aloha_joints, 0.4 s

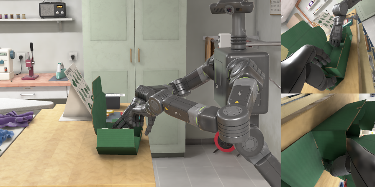R joints 46 47 -59 111 48 -51 -50, 500 -142 23, 68 -15 -71, 0 98 -20, 0, tips 13 42 123, 21 57 126, 4 53 124, -13 50 121, -27 53 109. L joints 45 65 -51 124 92 -39 -21, 394 133 122, 16 -35 -92, -41 83 -38, 42, tips 15 -18 124, 21 -75 125, 4 -75 125, -13 -75 122, -28 -77 109. Torso joints 315. Base. Camera 436 1831 581, -2 -98 -19, -100 2 -1
[0.787, 1.142, -0.883, 2.158, 1.598, -0.679, -0.364, 0.44, 0.015, -0.018, 0.124, 0.021, -0.075, 0.125, 0.004, -0.075, 0.125, -0.013, -0.075, 0.122, -0.028, -0.077, 0.109, 0.800, 0.817, -1.028, 1.944, 0.834, -0.893, -0.877, 0.00, 0.013, 0.042, 0.123, 0.021, 0.057, 0.126, 0.004, 0.053, 0.124, -0.013, 0.050, 0.121, -0.027, 0.053, 0.109, 0.315, 0.000, 0.000, 0.000]

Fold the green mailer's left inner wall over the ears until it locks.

[0.946, 0.888, -0.993, 2.219, 1.060, -1.039, 0.321, 0.44, 0.015, -0.018, 0.124, 0.021, -0.076, 0.125, 0.004, -0.075, 0.125, -0.013, -0.076, 0.122, -0.027, -0.078, 0.109, 0.801, 0.811, -1.037, 1.923, 0.846, -0.898, -0.886, 0.00, 0.015, 0.062, 0.115, 0.020, 0.044, 0.120, 0.004, 0.051, 0.124, -0.012, 0.049, 0.120, -0.028, 0.053, 0.109, 0.314, 0.000, 0.000, 0.000]
